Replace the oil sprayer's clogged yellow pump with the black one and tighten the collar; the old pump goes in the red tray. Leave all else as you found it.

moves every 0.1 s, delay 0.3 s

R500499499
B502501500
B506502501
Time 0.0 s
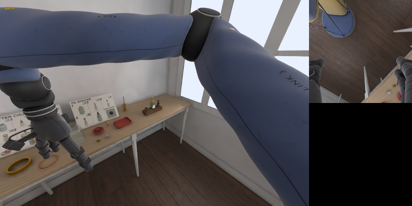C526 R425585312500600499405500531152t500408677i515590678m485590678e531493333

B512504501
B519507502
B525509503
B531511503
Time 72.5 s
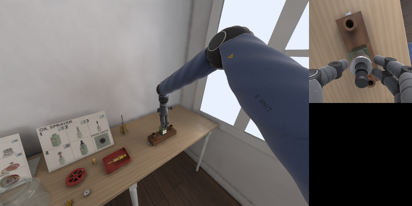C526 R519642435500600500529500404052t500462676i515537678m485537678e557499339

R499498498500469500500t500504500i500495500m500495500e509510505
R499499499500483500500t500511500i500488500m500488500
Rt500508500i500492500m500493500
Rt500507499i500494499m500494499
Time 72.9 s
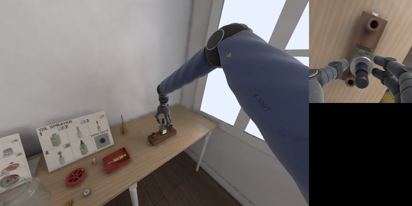C526 R519641435500600500582500442052t500462676i515537678m485537678e556499339

Rt500515495i500488496m500489496
Rt500525490i500480493m500481493
R499498499500503500500t500526490i500479493m500481493e504508504
R499498499500516500500t500527490i500478493m500479494e518519509
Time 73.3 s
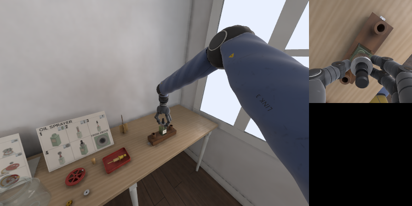C526 R519641435500600500589500455038t500469676i515531678m485529678e558499339

R499498500501531500500t500526490e528528512
R501498500501546500500
R501498499500556500500
R500498499500558500500
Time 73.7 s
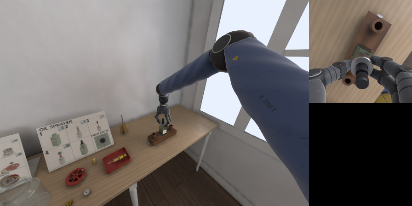C526 R519641435500600500581500442035t500471676i515530678m485528677e562502341

R499499499500557500500
R500498499500556499500
R500498499500555499500
R500499499500551500500
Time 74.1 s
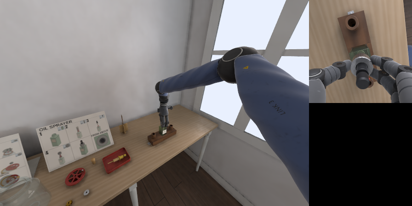C526 R519641435499600500516500401035t500471676i515530678m485528678e572512344

R500499498500546500500e503514504
R499498498500543500500
R499498498500546499500
R499499498500550500500
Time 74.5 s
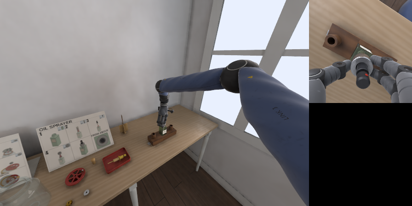C526 R520642435499600500442500418035t500471676i515530678m485528678e579522346

R499499498500552500500e504519504
R500499498500552500500
R499498497500552500500
R498498497500552500500
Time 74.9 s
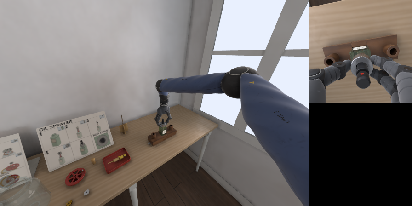C526 R520642435499600501403500475035t500471676i515530678m485528678e582528348

R498498498500550500500e497514504
R498499498499542500500e493499501
R498498498500534500500e488485500
R498498498500530500500e488480498
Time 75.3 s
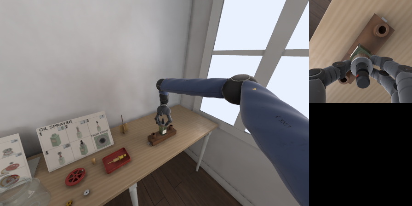C526 R519642434499600501413499549035t500471676i515530678m485528678e585535349

R498498498500530500500e486480498
R499498498500530500500e490491500
R499498498500527500500
R499498499500517500500
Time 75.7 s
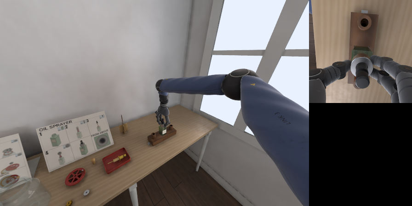C526 R519642434500600500447500585035t500471676i515530678m485528678e583530348

hold
hold
Ri500480494m500477492
hold
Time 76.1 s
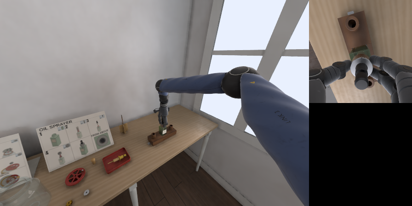C526 R519642434500600500475500597035t500471676i515528677m485529678e582528348

Rt500518494i500486496m500484495
Rt500505499i500496499m500495499
Rt500499500i500501500m500501500
Rt500498500i500502500m500502500
Rt500497500i500503500m500503500
Rt500496500i500504500m500504500
Rt500492500i500508499m500508499
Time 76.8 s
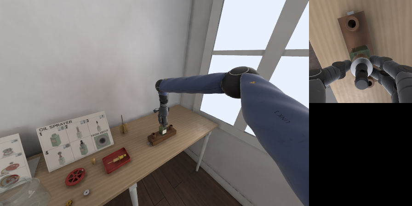C526 R519642434500600500475500597037t500470676i515529678m485530678e582528348

Ri500507500
Ri500505500m500504499
Rm500501500
R499498499t500494500i500505500m500504500
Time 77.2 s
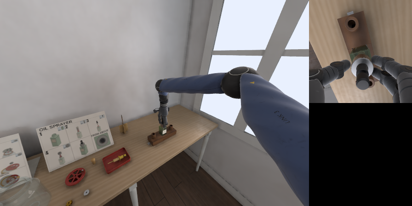C526 R519642434500600500476500597047t500465676i515534678m485535678e582528348

R499492499t500487500i500512500m500511500e494495500
R499482499e491483497
R499469499e490473494
R499458498e491472493
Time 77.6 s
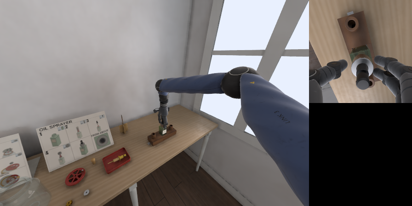C526 R519641434500600500476500597064t500456676i515542678m485543678e582527347

R499452498e491471492
R501451497e489465488
R506453490e498464485
R512459481e512470484
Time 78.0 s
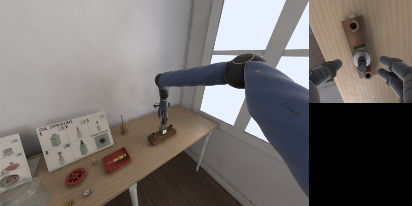C526 R519625433500600501476499597079t500448676i515550678m485550678e580514344

R517468472e526477484
R520477469e530483485
R516486476e524491489
R509492484e514496494
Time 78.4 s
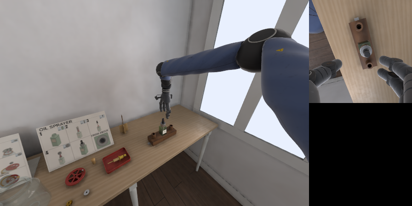C526 R523609428500600501476499597080t500448676i515550678m485550678e582502338

R503496492e504500499
Re499502501
hold
hold
